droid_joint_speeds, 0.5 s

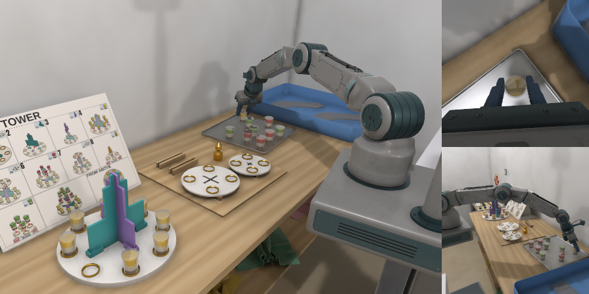R joints 42 76 5 43 -6 34 -1, 676 -517 47, 36 -28 -89, -61 -79 1, 38. Torso joints 579. Camera 30 962 630, 41 -81 -43, -88 -47 6

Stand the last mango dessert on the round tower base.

[0.00, -0.29, 0.01, 0.33, 0.00, -0.04, -0.03, 0.70, 0.000]
